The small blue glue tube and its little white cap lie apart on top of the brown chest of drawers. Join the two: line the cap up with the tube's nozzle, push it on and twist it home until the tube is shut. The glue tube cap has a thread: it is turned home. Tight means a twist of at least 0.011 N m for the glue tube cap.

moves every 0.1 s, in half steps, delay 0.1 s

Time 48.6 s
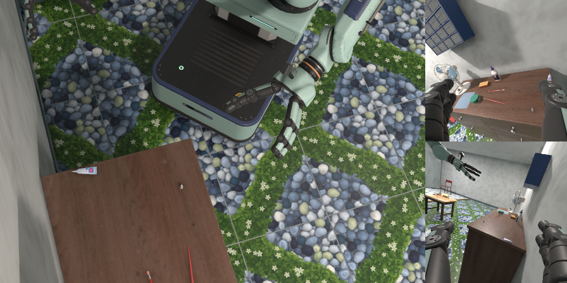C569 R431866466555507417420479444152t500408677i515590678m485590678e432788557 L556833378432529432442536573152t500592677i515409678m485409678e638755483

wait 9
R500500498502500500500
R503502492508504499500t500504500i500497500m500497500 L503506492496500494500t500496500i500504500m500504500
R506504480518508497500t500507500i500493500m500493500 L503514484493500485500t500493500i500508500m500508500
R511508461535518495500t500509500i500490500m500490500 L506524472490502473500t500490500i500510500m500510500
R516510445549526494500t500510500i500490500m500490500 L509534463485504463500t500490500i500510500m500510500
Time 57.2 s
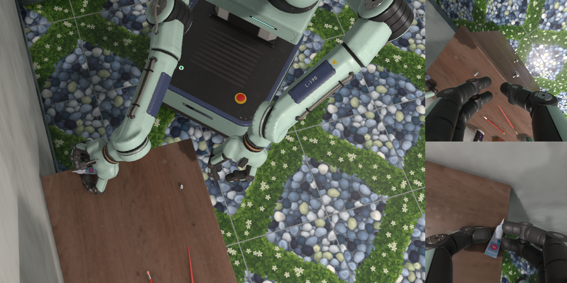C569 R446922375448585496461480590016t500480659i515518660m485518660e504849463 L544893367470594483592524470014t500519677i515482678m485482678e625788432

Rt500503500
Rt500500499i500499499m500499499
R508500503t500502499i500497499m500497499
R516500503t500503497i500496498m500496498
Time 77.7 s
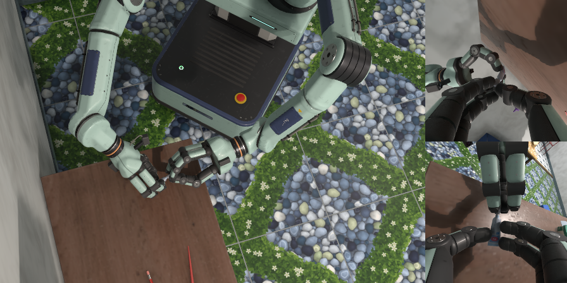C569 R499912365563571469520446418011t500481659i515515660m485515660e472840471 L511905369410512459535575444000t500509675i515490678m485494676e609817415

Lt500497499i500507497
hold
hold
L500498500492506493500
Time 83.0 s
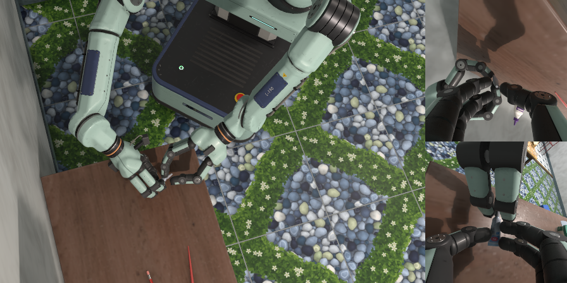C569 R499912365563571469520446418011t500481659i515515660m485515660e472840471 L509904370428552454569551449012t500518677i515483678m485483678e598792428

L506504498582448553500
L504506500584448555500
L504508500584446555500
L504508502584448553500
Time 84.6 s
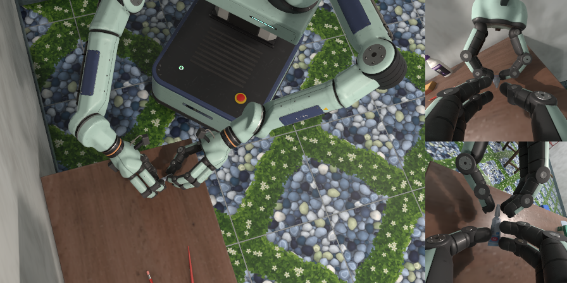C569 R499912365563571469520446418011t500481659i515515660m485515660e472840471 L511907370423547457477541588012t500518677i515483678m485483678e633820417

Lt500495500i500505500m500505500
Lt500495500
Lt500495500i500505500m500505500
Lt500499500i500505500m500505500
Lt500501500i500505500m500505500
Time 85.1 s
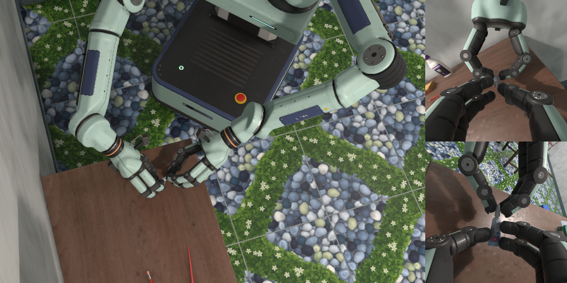C569 R499912365563571469520446418011t500481659i515515660m485515660e472840471 L511907370423547457477542588002t500513677i515488678m485489678e633820417

Lt500499500i500501500m500501500
Lt500494498i500501499m500501499
Lt500493497i500502498m500502498
hold
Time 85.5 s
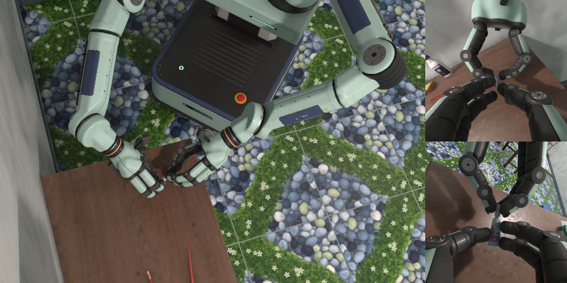C569 R499912365563571469520446418011t500481659i515515660m485515660e472840471 L511907370423547457477542588000t500512677i515490678m485492677e633820417

Lt500495498i500504498
Li500504499m500501500
hold
hold
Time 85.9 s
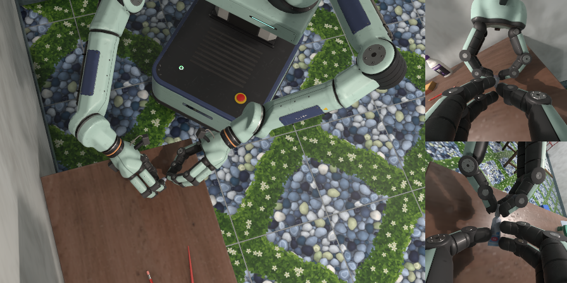C569 R499912365563571469520446418011t500481659i515515660m485515660e472840471 L511907370423547457477542588000t500511676i515490677m485494676e633820417

Rm500493497
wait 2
L500498500492504495500
L500498498483510491500
L500498498467520483500
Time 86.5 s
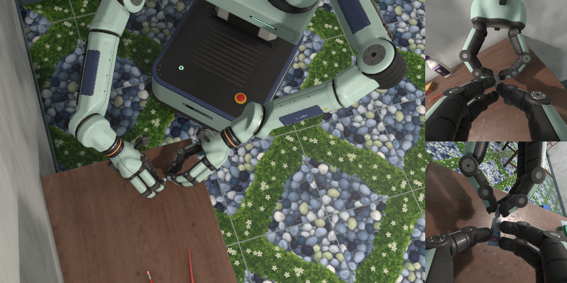C569 R499912365563571469520446418011t500481659i515515660m485515660e472840471 L511907370423547457480545587000t500511676i515490678m485494676e632819417

L500496496452530474500t500495498i500504498
L500496496439538465500t500494498i500505498m500501500
L498494498431542460500t500493497i500506497m500502499
L498494498429544460500t500492497i500507497m500503499
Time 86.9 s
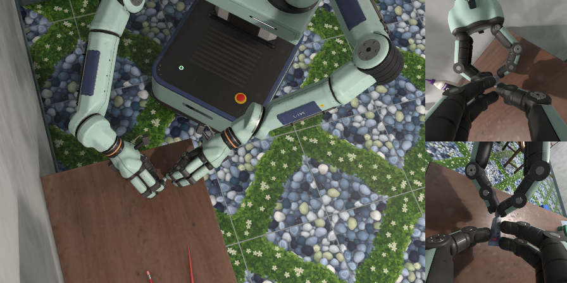C569 R499912365563571469520446418011t500481659i515515660m485515661e472840471 L511907370423547458510575565000t500510676i515491678m485494676e625812418

L498494498427544460500t500491496i500508497m500504498
L498494498427544460500t500490495m500504498
L496494500427544460500t500490496
L496494500427544458500i500509496
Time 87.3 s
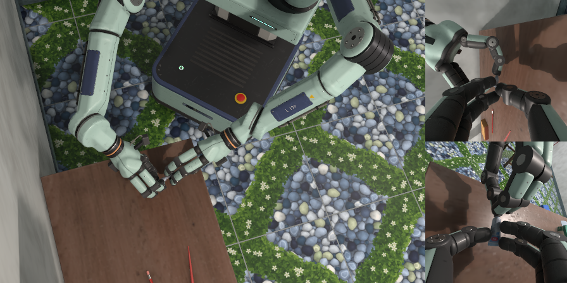C569 R499912365563571469520446418011t500481659i515515660m485515661e472840471 L510906369422547458547588510000t500509676i515491678m485496676e615803421

L496494502427544458500t500491496
L496496504427544460500i500510496
L498496504427544460500
L498498504427544460500
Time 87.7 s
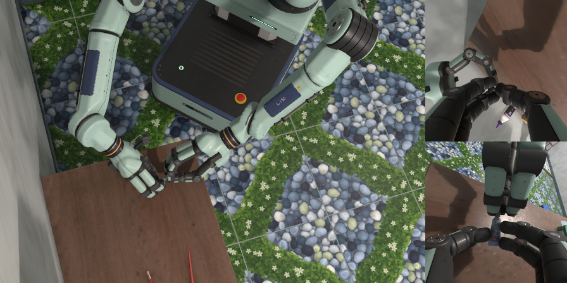C569 R499912365563571469520446418011t500481659i515515660m485515661e472840471 L510905370422547458563559450000t500509676i515491678m485496676e603797425

L496498504427542460500
L496500506427542460500
L498500506427544458500
L498500506427544458500
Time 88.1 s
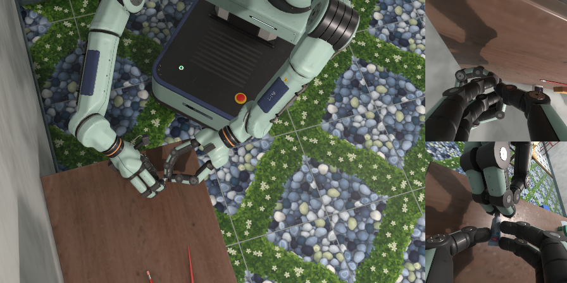C569 R499912365563571469520446418011t500481659i515515660m485515661e472840471 L509904370422547458553512416000t500509676i515490678m485496676e594794428

L498502506427544460500
L498502506427544460500
L500504506427542460500
L500504504427542460500
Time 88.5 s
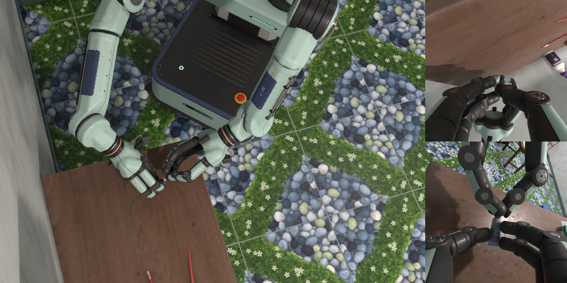C569 R499912365563571469520446418011t500481659i515515660m485515661e472840471 L509905371422547458513447416000t500509676i515490678m485496676e579791434

L502504504427544460500
L502506502427544460500
L502506502427544460500
L502504502433540465500
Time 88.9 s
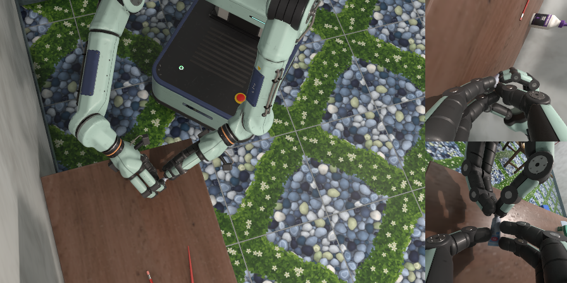C569 R499912365563571469520446418011t500481659i515514660m485515660e472840471 L509906372423547458471414457000t500509676i515490678m485496676e567793440

L502504502442534469500
L502504500460524479500
L500502502475514486500t500490496i500508497
L500502500489506493500
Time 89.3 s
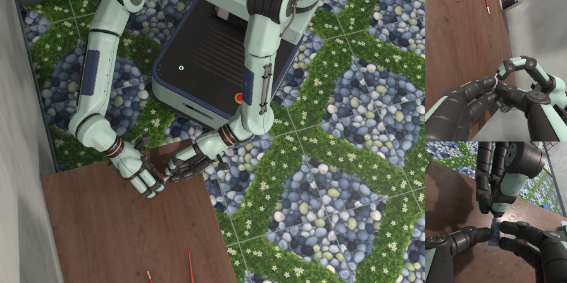C569 R499912365563571469520446418011t500481659i515514660m485515660e472840471 L509906372422547458449414496000t500509676i515491678m485496676e561795443

Lt500491496i500507497m500502499
Lt500491496i500508496m500503499
L502500500t500492496m500502499
Lt500493497i500507497m500501500
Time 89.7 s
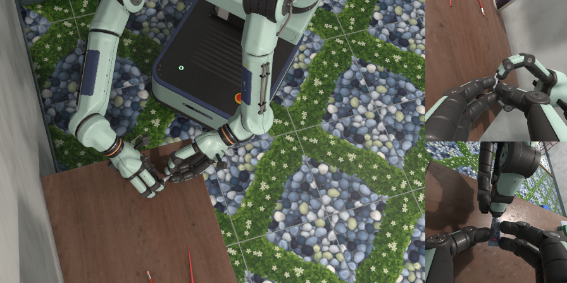C569 R499912365563571469520446418011t500481659i515514660m485515660e472840471 L509906372423547458447415502000t500509676i515490678m485496676e559795443

Lt500496499i500503499
Lt500499500i500500501m500501500
Lt500501500i500499500m500500499
Lm500499499
Lt500500499i500499499m500498500
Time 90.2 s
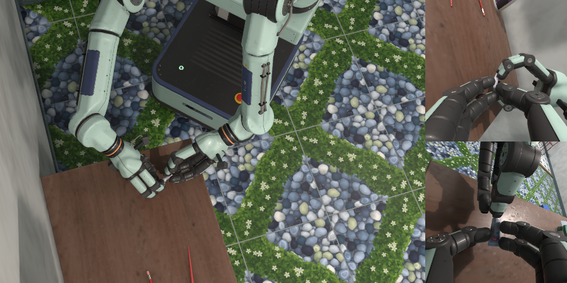C569 R499912365563571469520446418011t500481659i515514660m485515660e472840471 L509906372423547458447415502000t500511677i515489678m485496676e559795443

Lt500501499
Lt500505499i500495500m500494500
Lt500507500i500493500m500492501
Lt500506500i500495500m500492502
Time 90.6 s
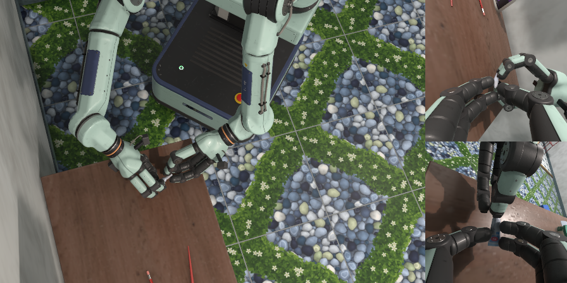C569 R499912365563571469520446418011t500481659i515514660m485515661e472840471 L509906372423548458447415502005t500516676i515485678m485490676e559795443

Li500498500m500494502
L502496502t500501500
L509494507m500498501
L517488509
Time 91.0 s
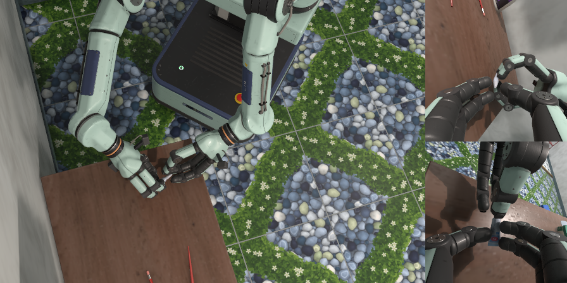C569 R499912365563571469520446418011t500481659i515514660m485515661e472840471 L510906373423547458447415502012t500519676i515483678m485485678e560795443

L523486512m500499500
L521486512
hold
hold
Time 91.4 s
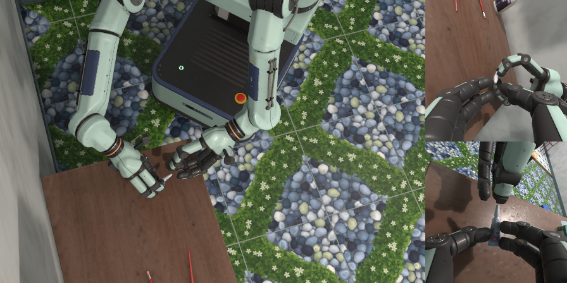C569 R499912365563571469520446418011t500481659i515514660m485515661e472840471 L514903375423547458447415502013t500519676i515483678m485484678e562791444

hold
hold
L504498502
Rt500508495i500494496m500494497 L508496503
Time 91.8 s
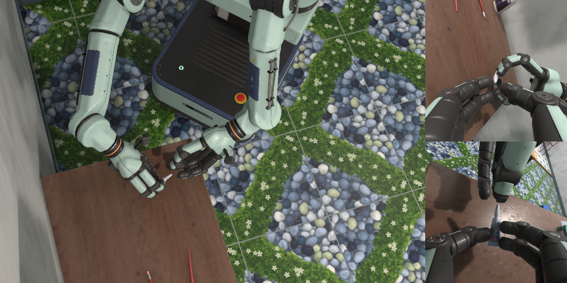C569 R499912365563571469520446418011t500481659i515514660m485515661e472840471 L514903375423547458447415502013t500519676i515483678m485484678e562791444

R498500500502502500500 L514492505
R496498502506506500500t500507496i500495497m500495498 L517490507
R490498503516518499500 L521488508500500498500
R484496505526530496500t500506496 L523488508500500496500
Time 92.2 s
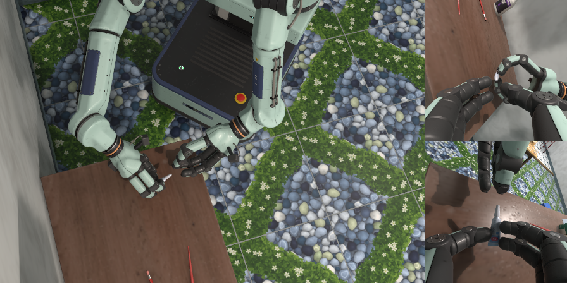C569 R498912365562572469515450414011t500481659i515515660m485515661e472839471 L517902376423548458446416502013t500519676i515483678m485484678e564789445

R475494506537542495500 L525488508503498492500
R471492508543550495500m500496498 L526488506503496490500
R471494508542554497500i500496497 L526488506505498490500
R471494508540556497500 L526490504505498490500
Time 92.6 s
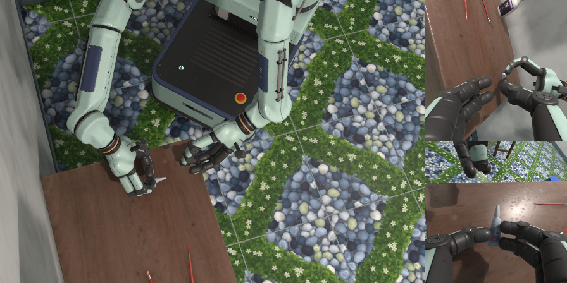C569 R493911366555578470487473405011t500481659i515515660m485515661e473835471 L522900378426552457442418500013t500519676i515483678m485484678e565785448

R471494508540556497500 L524490502505498488500
R469494510538558497500 L524490504505498488500
R469496508536560497500 L524490502505498488500
R469496508534560499500 L526490502505496488500e496484522
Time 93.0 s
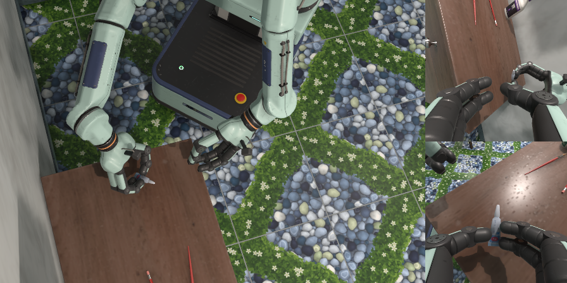C569 R487910368545585472448500415011t500481659i515515659m485515661e476830471 L528898378431559458436423496013t500519676i515483678m485484678e567781451

R471498508534560499500 L526492502503496488500
R471496508532562499500 L524492502503498488500
R471498508530564498500 L526492502505498490500
R471498508528564500500 L526490500505498490500
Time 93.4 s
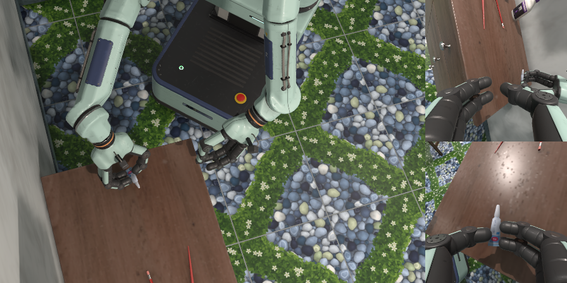C569 R479910370534591476414520454011t500481659i515515659m485515661e480827470 L534896379438566459430429492013t500519676i515483678m485484678e567776456

R469498508526564502500 L526492500505496488500
R471498508524566502500 L526492500505496488500
R471500508522566502500 L526492500505498488500
R471502508520566502500 L526492500503498488500
